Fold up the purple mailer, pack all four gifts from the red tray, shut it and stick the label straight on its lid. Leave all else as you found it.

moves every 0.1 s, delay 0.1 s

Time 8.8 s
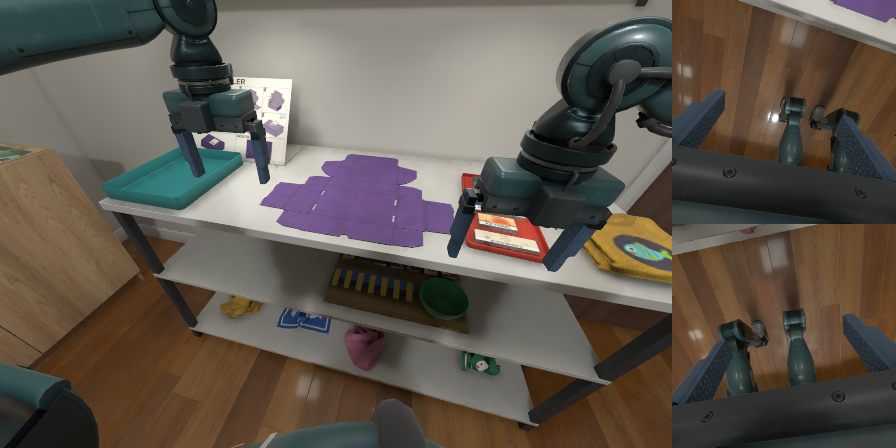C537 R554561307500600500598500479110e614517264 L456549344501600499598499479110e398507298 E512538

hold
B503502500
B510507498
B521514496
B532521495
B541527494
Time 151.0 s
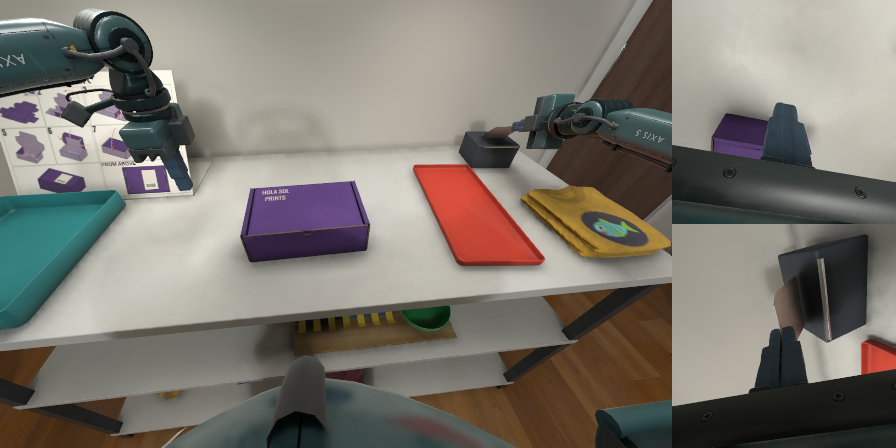C542 R617561411501542591500591458000e615528286 L431564346500600502486498599000e390514282 E494542

R454497478499498501500e510494485
R448500476e510504487
R446499476500499500500e508506490
R445499475501498500500e504502495
R444499475e501501499
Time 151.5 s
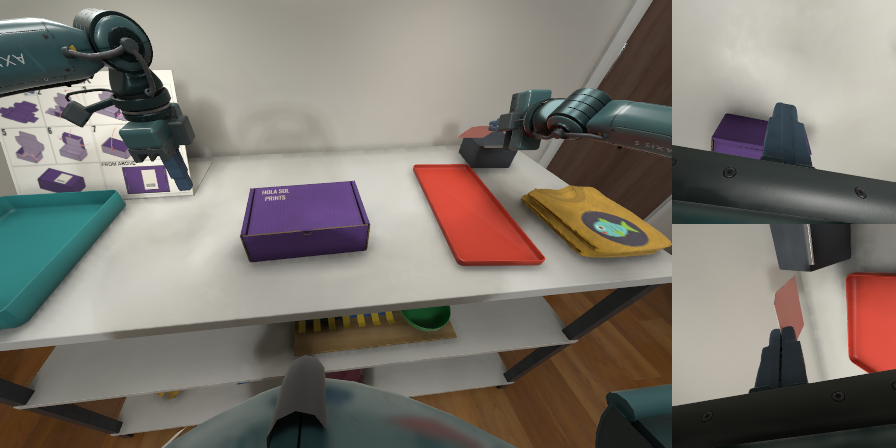C542 R591558400498542591501591458000e619527280 L431564346500600502486498599000e390514282 E494542

R444500475500498500500
R443499475
R443500475499498500500
R443500475e488494515
R443501475500498500500e484492518
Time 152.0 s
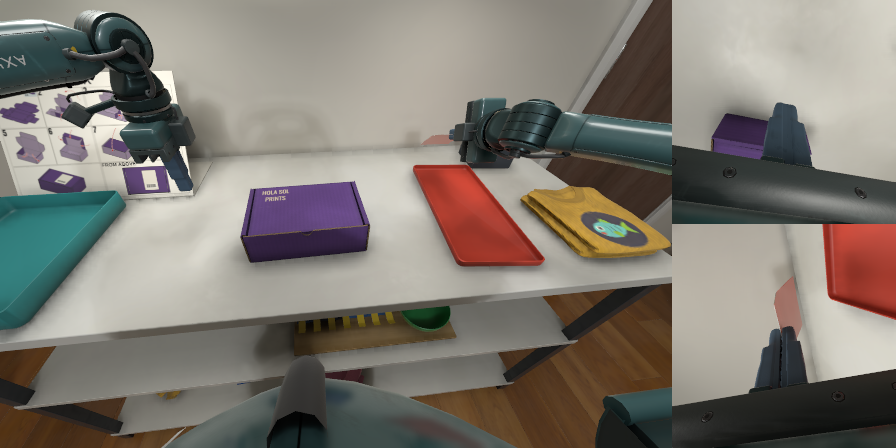C542 R562558387496542590502591458000e615527285 L431565346499600502486498599000e390514282 E494542

R444500475500498500500e481491520
R445500475500498500500e478492522
R445499475500498500500e473491524
R444500475e467487526
R443500475499498500500e462486526
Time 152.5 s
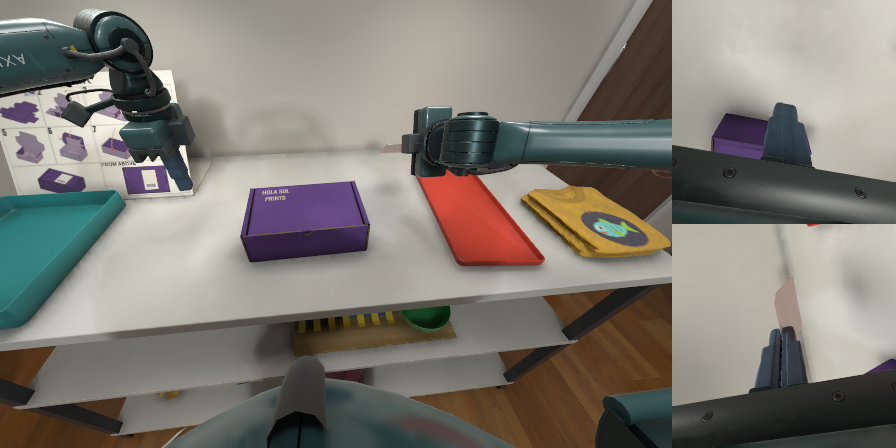C542 R533557374493542590504591458000e603521297 L431564346499600502486498599000e390513282 E494542

R444500475e459488525
R444500474500498500500e454492524
R444500474e451493522
R444501475500498500500e448494519
R444500475e446496516
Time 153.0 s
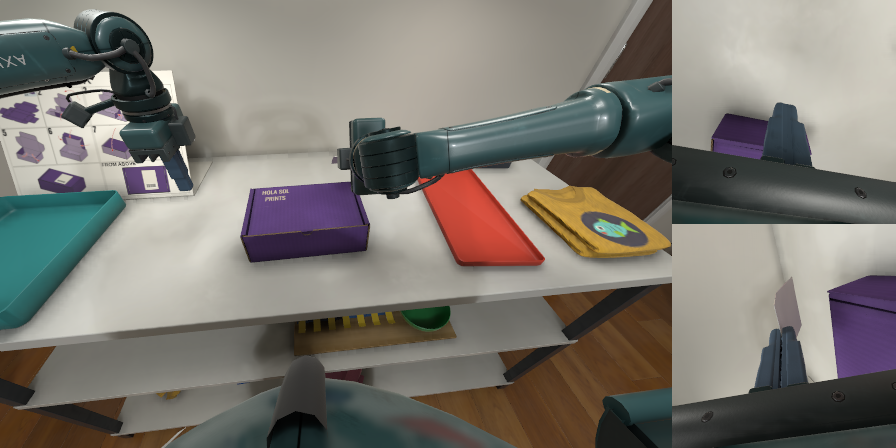C542 R503557361491542590505591458000e579517309 L431565346499600502486498599000e390513282 E494542

R444500474500498500500e445497512
R445499475500498500500e445497507
R446499476500498500500
R456500480
R469500486
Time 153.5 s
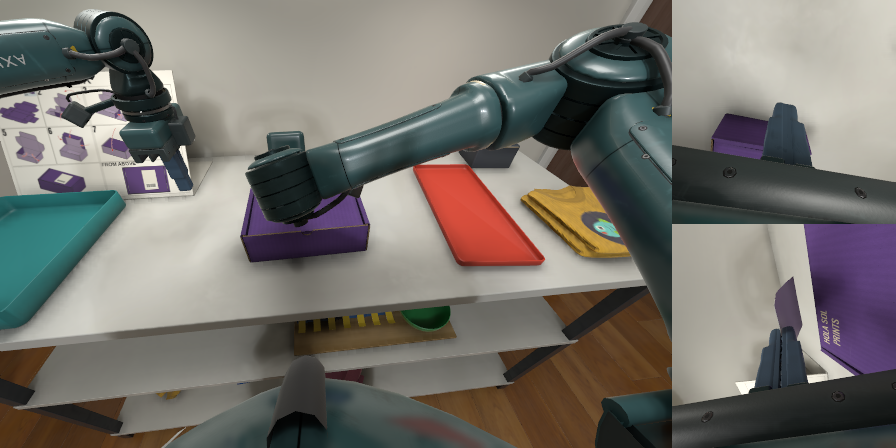C542 R475557349488542590506591458000e551516313 L431564346499600502486498599000e390514282 E494542

R484500493500499501500
hold
hold
hold
R500500500
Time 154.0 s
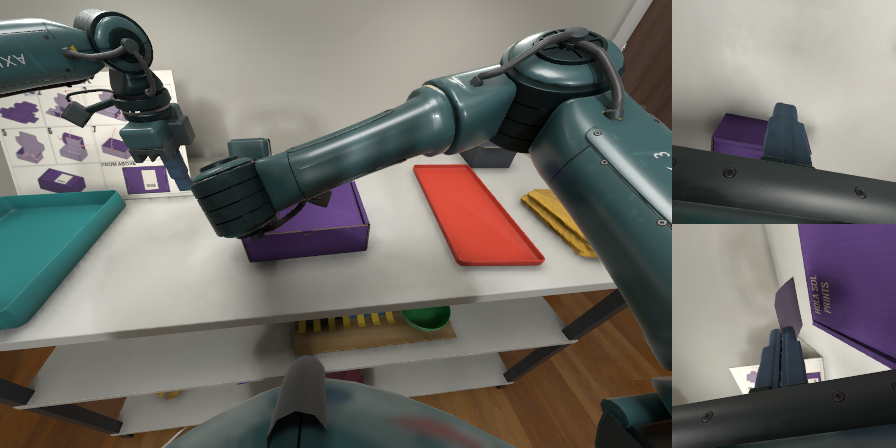C542 R469557346487542590506591458000e547516313 L431564346499600502486498599000e390514282 E494542

hold
B500499500
B500493500
B499485500
B498477500
B498472500
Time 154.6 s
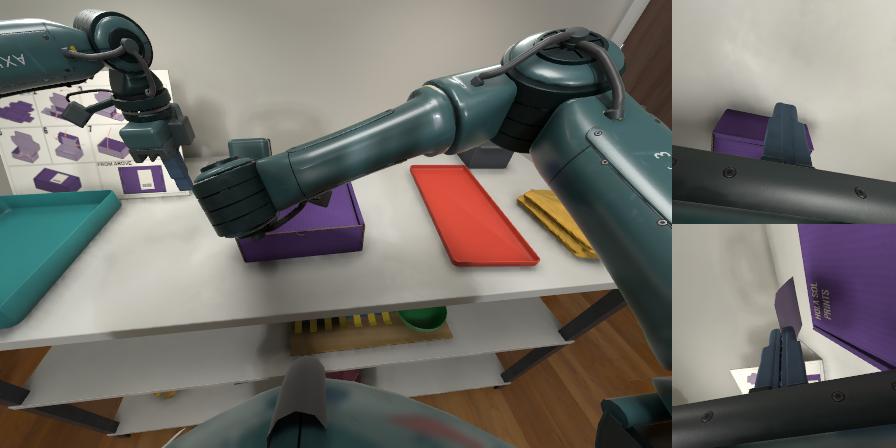C542 R469557346487542590506591458000e547516313 L431564346500600502486498599000e390514282 E494542

B499469500
B499470500
B499474500
B499482500
B499491500
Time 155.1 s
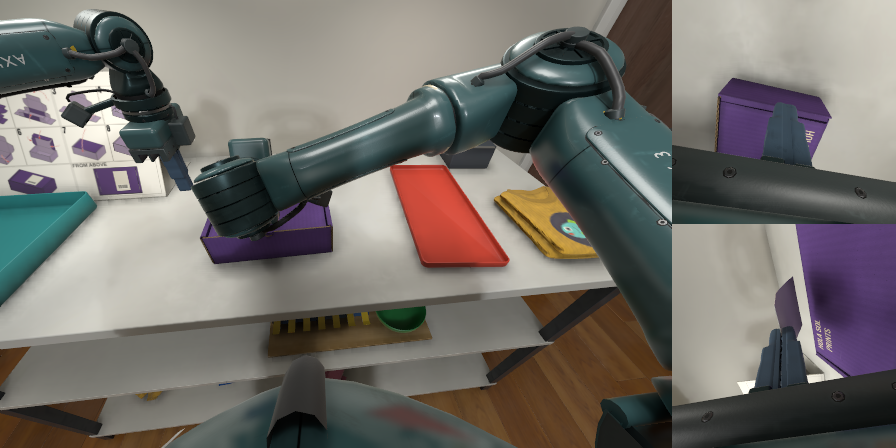C542 R468557346487542590506591458000e547516313 L431564346499600502486497599000e390514282 E494542

hold
hold
hold
hold
hold
R501506499
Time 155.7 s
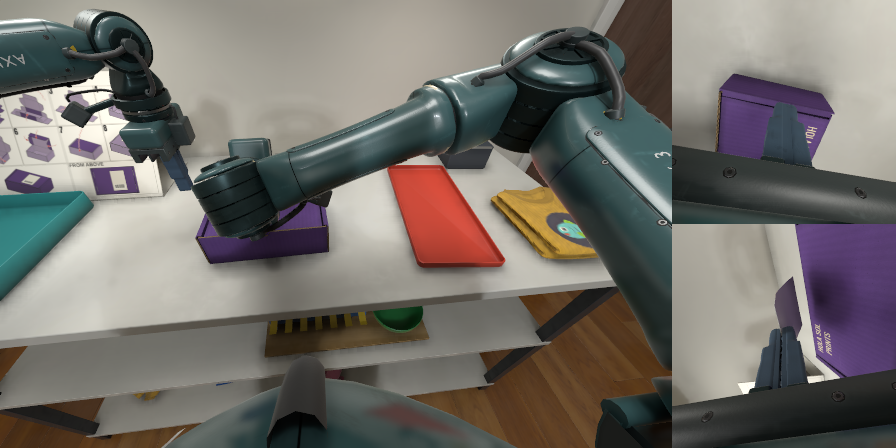C542 R469557346487542590506591458000e547516313 L431564346500600502486498599000e390514282 E494542

R503512498500501500500
R503517497500502500500
R503519497
R502518497500501500500
R502516496
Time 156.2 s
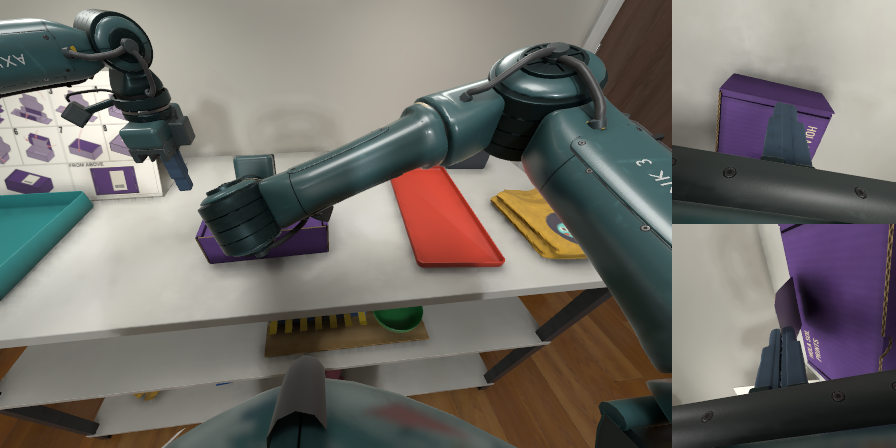C542 R470565345489542590505591458000e546520314 L431564346500600502486498599000e390514282 E494542

R501514495
R501514495
R500514495
R500513495
R500513496
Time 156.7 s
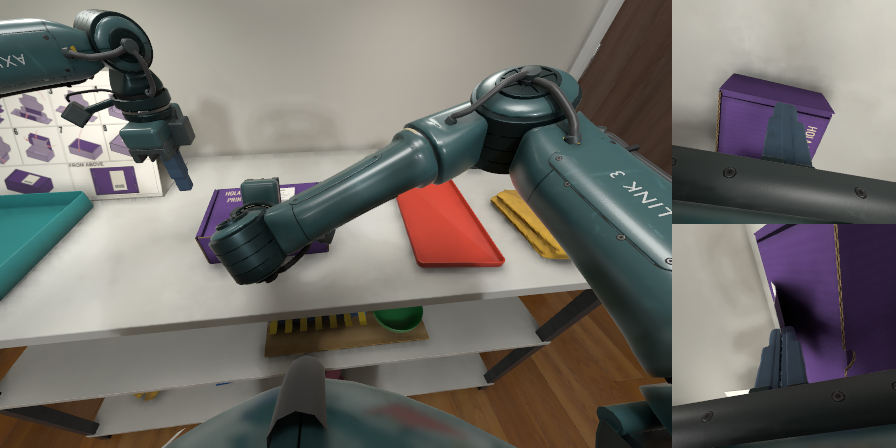C542 R470572343489542590505591458000e544524314 L431564346500600502486498599000e390514282 E494542

R501511497500500500511
R500506499
hold
R500501500
R501500499
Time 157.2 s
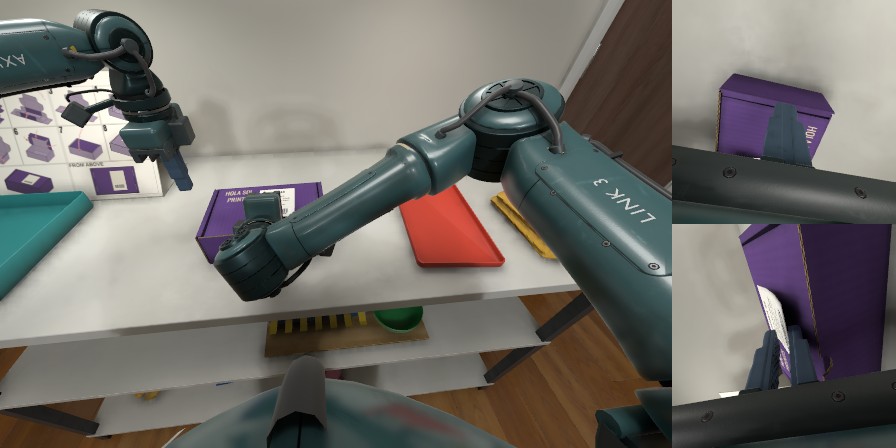C542 R470576342489542590505591458011e543526314 L431564346500600502486498599000e390514282 E494542

R501497495e497494498
R502493490e497487497
R503491484e495481495
R507490479498500499507e497477494
R515487479496499499500e509478495
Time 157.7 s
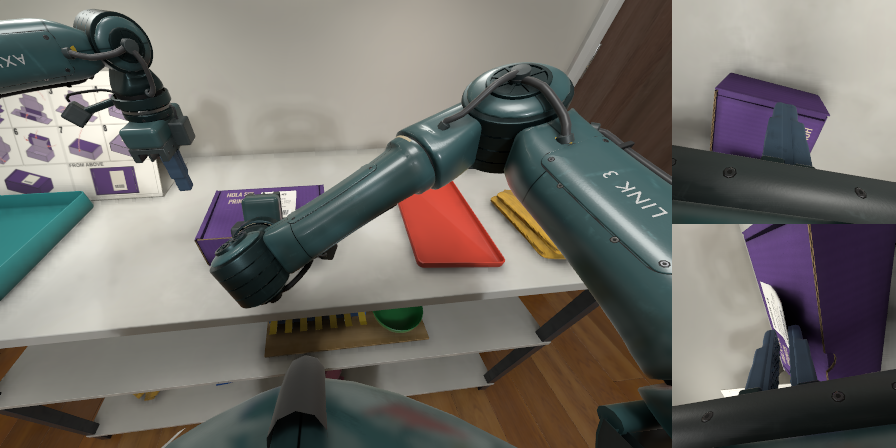C542 R471573337489542590505591458011e541519313 L431564346500600502486498599000e390513282 E494542

R524485481494497499511
R531485483492496499500
R534483483491496498505
R536483483491496498500
R535484484491496498500
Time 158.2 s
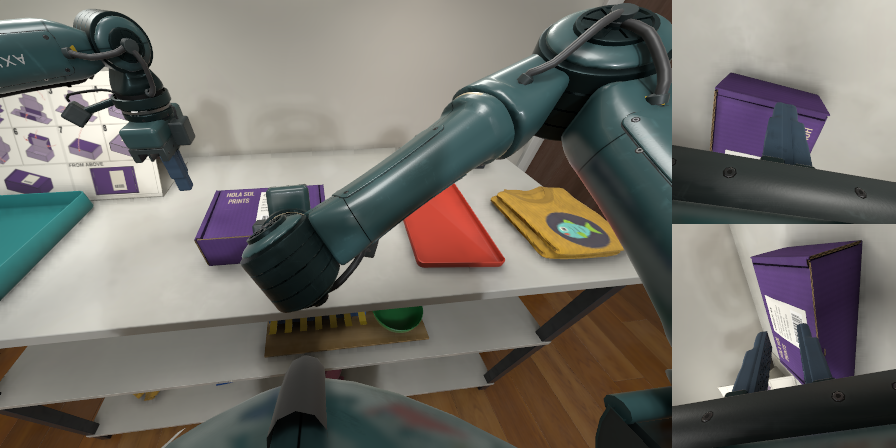C542 R487564326484555582510584446027e561510311 L431564346500600502486498599000e390514282 E494542

R526488488493497498500
R518492492495498499500
R508496496
R503499500499500500503
R500500500
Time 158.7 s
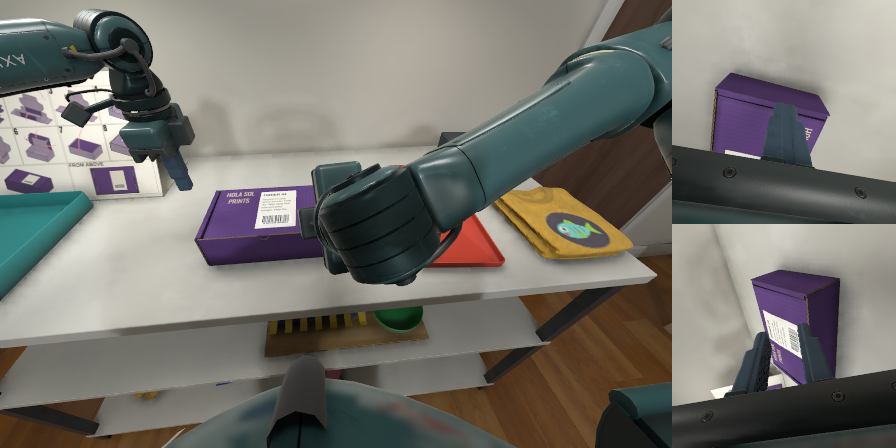C542 R495560322482561577513579440027e572509308 L431564346500600502486498599000e390514282 E494542

hold
R500500500
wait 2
L507501500
L516503501500501500500
L530506502500502500500
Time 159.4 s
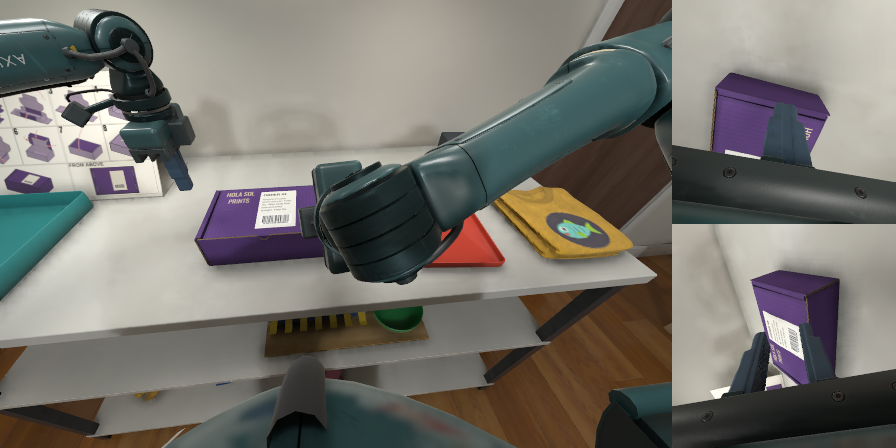C542 R495560322482561577513579440030e572509308 L432565346500600502486498599000e391513283 E494542

L539508502500502500500
L545509502500502500500
L546510503500502500500
L545510503500502500500
L542511503500502500500e527501516
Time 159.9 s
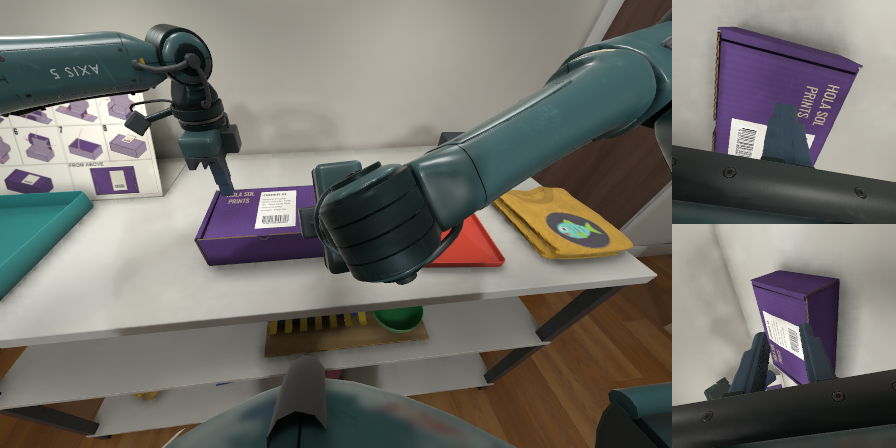C542 R495560322482561577513579440030e572509308 L454569347499600502490498599000e404514292 E494542

L535514502e524501513
L529516502
L520517502
L513516502
L506513501
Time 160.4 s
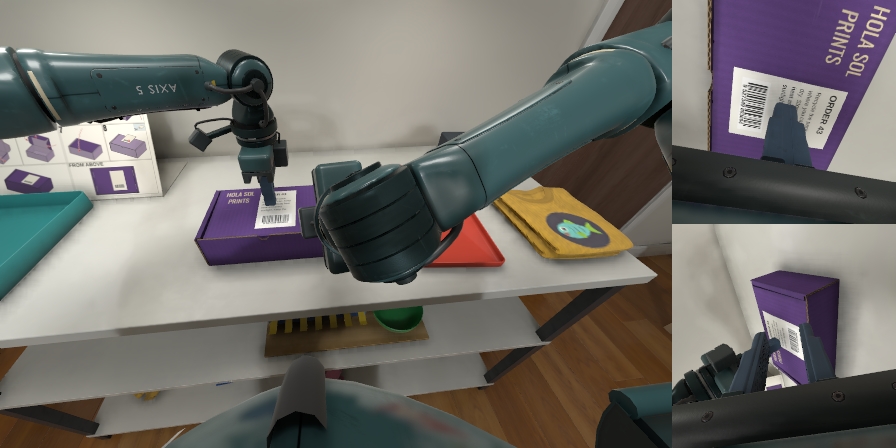C542 R495560322482561577513579440030e572509308 L469577348499600502491498600000e413516298 E494542

L501507500
L500501500
L499497500500500500510
L500493500500500500508
L500491500500500500520
